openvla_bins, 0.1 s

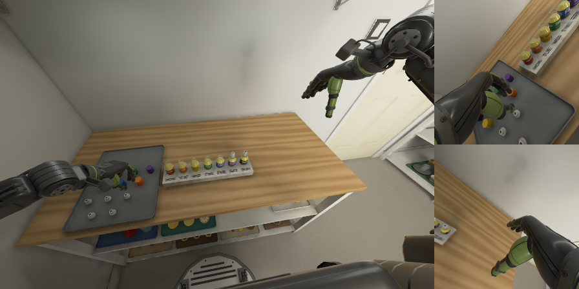R 319 -131 465, 0 70 71, -15 -70 70, 96, tips 15 -12 123, 21 106 124, 4 106 125, -13 107 122, -28 104 102. L -332 143 536, -1 70 71, -20 70 -69, 22, tips 15 -28 124, 24 -65 126, 6 -65 125, -10 -40 66, -21 -39 60. Base. Camera 1359, 0 -70 -71

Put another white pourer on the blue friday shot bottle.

128 128 128 128 128 128 255 128 128 128 128 128 128 128 128 128 128 128 128 128 128 128 122 135 132 128 128 128 59 128 128 128 128 128 128 128 128 128 128 128 128 128 128 128 128 128 128
